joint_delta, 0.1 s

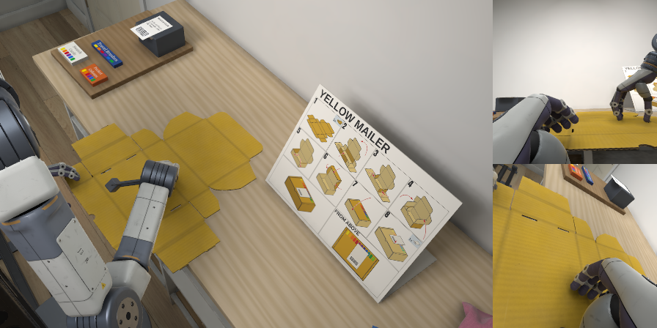R joints 0 30 -42 110 36 -53 -22, 353 -61 880, 1 1 -100, 46 89 2, 53, tips 15 13 125, 21 81 125, 4 81 125, -12 82 122, -27 84 109. L joints -46 12 -26 80 15 63 15, 172 91 873, 73 -51 -46, -65 -31 -70, 63, tips 15 -8 125, 21 -86 126, 4 -86 126, -12 -87 122, -28 -89 109. Torso joints 899. Base. Camera 72 -798 1907, 38 51 -77, 80 -60 0

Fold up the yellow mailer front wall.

R499501500502499500501500t500500500m500501500 L510501491487506503496501t500500500i500501500m500501500r500500500l500500500 B500500500
